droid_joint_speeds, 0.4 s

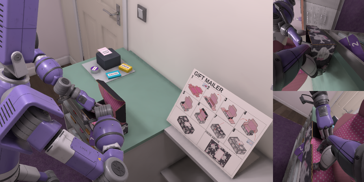R joints 65 42 -66 122 46 -59 3, 394 -25 818, 7 -2 -100, 41 91 0, 46, tips 15 17 124, 21 77 125, 4 77 126, -13 78 122. L joints 92 59 -110 128 -14 -32 20, 437 97 830, 75 2 -67, -2 100 0, 28, tips 15 -29 123, 21 -75 125, 3 -69 127, -12 -64 121. Torso joints 424. Base. Camera -14 -875 1817, 45 63 -64, 82 -57 1

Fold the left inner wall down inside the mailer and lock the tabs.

[0.00, 0.00, 0.00, 0.00, 0.00, 0.00, 0.00, 0.47, 0.000, 0.000, 0.000, 0.000, 0.000, 0.000, 0.000, 0.000, 0.000, 0.000, 0.000, 0.000, -0.02, 0.02, 0.01, -0.01, -0.02, 0.03, 0.01, 0.72, -0.003, 0.007, 0.003, 0.002, 0.005, -0.001, 0.001, 0.013, -0.006, -0.001, -0.002, 0.000, 0.000, 0.000, 0.000, 0.000]
